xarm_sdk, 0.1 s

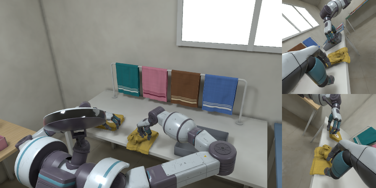R 679 -66 913, 14 -5 -99, 32 95 0, 28, tips 22 34 153, 30 82 155, 6 82 155. L 692 203 905, 26 -26 -93, -33 88 -33, 40, tips 21 -27 153, 30 -88 154, 6 -88 154. Base. Camera -375 -598 1816, 79 42 -44, 45 -89 -4
right.set_servo_cartesian([678.6, -66.0, 913.3, -179.9, 8.5, 161.2])
right.set_gripper_position(198)
right.move_thumb(21.6, 34.1, 153.4)
right.move_index(30.0, 82.1, 154.7)
right.move_middle(5.8, 82.4, 154.8)
left.set_servo_cartesian([691.7, 203.2, 905.4, -160.2, 8.3, -156.6])
left.set_gripper_position(287)
left.move_thumb(21.4, -27.4, 152.9)
left.move_index(29.6, -87.9, 154.3)
left.move_middle(5.8, -88.0, 154.1)
base.move(0.0, 0.0, 0.0)

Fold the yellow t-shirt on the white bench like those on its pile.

right.set_servo_cartesian([680.5, -46.5, 913.3, -177.4, 7.5, 168.6])
right.set_gripper_position(200)
right.move_thumb(21.7, 33.7, 153.5)
right.move_index(30.2, 82.3, 155.2)
right.move_middle(5.8, 82.3, 155.1)
left.set_servo_cartesian([691.6, 205.5, 905.5, -160.6, 8.7, -157.3])
left.move_thumb(21.2, -27.0, 152.9)
left.move_index(30.0, -88.1, 154.4)
left.move_middle(5.8, -88.7, 154.2)
base.move(-0.2, 0.0, 0.0)
